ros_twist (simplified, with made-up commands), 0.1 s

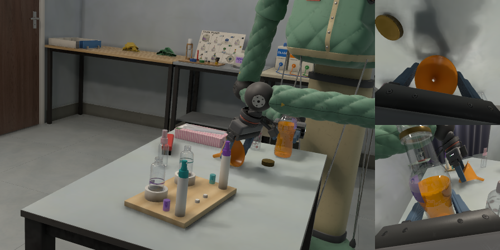R 443 74 72, 92 36 -14, 36 -93 0, 58. L 655 21 38, -1 -32 -95, 100 -4 0, 90. Base. Camera 1727 756 449, -73 -64 -25, -67 73 9

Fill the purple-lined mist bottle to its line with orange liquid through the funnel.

right_twist: {linear: {x: 0.000, y: 0.000, z: 0.000}, angular: {x: 0.00, y: 0.00, z: 0.00}}
right_gripper: {position: 0.054}
left_twist: {linear: {x: 0.000, y: 0.000, z: 0.000}, angular: {x: 0.00, y: 0.00, z: 0.00}}
left_gripper: {position: 0.086}
cmd_vel: {linear: {x: 0.000, y: 0.000}, angular: {z: 0.00}}
